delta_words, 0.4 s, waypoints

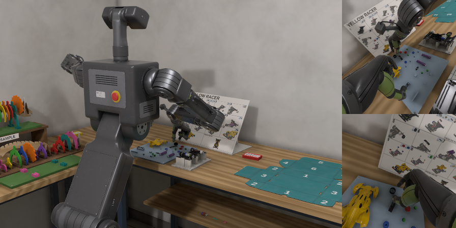R 31 623 2043, -25 94 25, 70 0 71, 17, tips 15 24 124, 15 69 126, 6 43 74, -10 40 66, -21 39 59. L -149 550 1964, 12 97 -23, -90 1 -43, 36, tips 16 -9 116, 16 -77 108, 6 -44 74, -10 -40 66, -21 -39 60. Base. Camera 664, 0 23 97, 100 0 0

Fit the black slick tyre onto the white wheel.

R left 7 down 10 away 15 tipaway 0 close 1t500500500i500500500m500501499r500500500l500500500 L right 1 tipaway 0 close 11t500492490i501508500m500500500r500500500l501500499 B500500500
